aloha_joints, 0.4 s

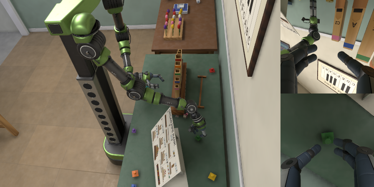R joints 3 23 52 -34 -46 -124, 634 -293 81, 0 0 -100, -75 66 0, 26, tips 0 -22 145, 12 21 147, -12 21 146. L joints -74 -24 89 -95 -84 27, 359 0 240, 86 -51 5, 51 86 0, 43, tips 0 31 145, 12 -29 146, -12 -29 146. Torso joints 783. Base. Camera 583 -1117 1481, -21 62 -76, 98 16 -14
[-1.283, -0.425, 1.556, -1.666, -1.473, 0.476, 0.34, 0.000, 0.031, 0.145, 0.012, -0.029, 0.146, -0.012, -0.029, 0.146, 0.049, 0.396, 0.900, -0.594, -0.804, -2.157, 0.21, 0.000, -0.022, 0.145, 0.012, 0.021, 0.147, -0.012, 0.021, 0.146, 0.783, 0.000, 0.000, 0.000]

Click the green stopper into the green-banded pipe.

[-1.283, -0.425, 1.556, -1.666, -1.473, 0.476, 0.35, 0.000, 0.031, 0.145, 0.012, -0.029, 0.146, -0.012, -0.029, 0.146, 0.050, 0.472, 0.668, -0.689, -0.672, -2.035, 0.21, 0.000, -0.022, 0.145, 0.012, 0.021, 0.147, -0.012, 0.021, 0.147, 0.783, 0.000, 0.000, 0.000]
